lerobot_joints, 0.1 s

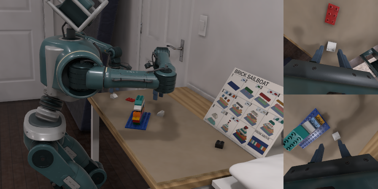R joints 88 14 -82 92 -92 97 -55, 438 5 120, -1 1 -100, 74 67 0, 46. L joints 106 85 -114 141 -96 83 9, 281 301 61, 1 0 -100, -74 -68 -1, 46. Torso joints 325. Base. Camera -66 -1416 650, 27 91 -33, 96 -27 5
{"right_j1.pos": 87.5, "right_j2.pos": 13.8, "right_j3.pos": -81.9, "right_j4.pos": 91.7, "right_j5.pos": -91.7, "right_j6.pos": 97.0, "right_j7.pos": -54.6, "right_grip.pos": 42, "left_j1.pos": 105.8, "left_j2.pos": 85.0, "left_j3.pos": -114.1, "left_j4.pos": 140.9, "left_j5.pos": -96.1, "left_j6.pos": 83.3, "left_j7.pos": 8.6, "left_grip.pos": 42, "t1.pos": 324.8, "forward.pos": 0.0, "left.pos": 0.0, "turn_left.pos": 0.0}

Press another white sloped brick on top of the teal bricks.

{"right_j1.pos": 85.7, "right_j2.pos": 11.8, "right_j3.pos": -83.9, "right_j4.pos": 87.3, "right_j5.pos": -94.1, "right_j6.pos": 94.6, "right_j7.pos": -65.2, "right_grip.pos": 42, "left_j1.pos": 105.8, "left_j2.pos": 85.0, "left_j3.pos": -114.1, "left_j4.pos": 140.9, "left_j5.pos": -96.1, "left_j6.pos": 83.3, "left_j7.pos": 8.6, "left_grip.pos": 42, "t1.pos": 324.8, "forward.pos": 0.0, "left.pos": 0.0, "turn_left.pos": 0.0}
